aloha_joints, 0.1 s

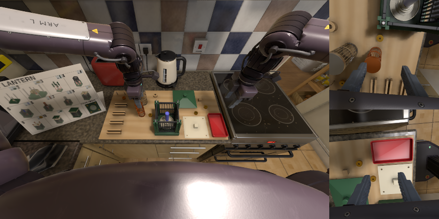R joints 135 58 -131 114 -80 20 49, 435 -301 222, -1 0 -100, -100 -1 1, 48. L joints 124 29 -122 109 -66 23 77, 455 120 199, 0 0 -100, -100 0 0, 62. Torso joints 841. Base. Head 0 57. Camera 127 -1 628, 54 0 -84, 0 -100 0
[2.166, 0.504, -2.137, 1.907, -1.158, 0.404, 1.343, 0.56, 2.357, 1.018, -2.290, 1.986, -1.399, 0.345, 0.848, 0.44, 0.841, 0.000, 0.000, 0.000, 0.001, 0.999]

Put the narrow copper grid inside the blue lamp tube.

[2.103, 0.516, -2.194, 1.837, -1.119, 0.350, 1.261, 0.56, 2.359, 1.020, -2.290, 1.988, -1.400, 0.344, 0.848, 0.44, 0.841, 0.000, 0.000, 0.000, 0.004, 0.998]
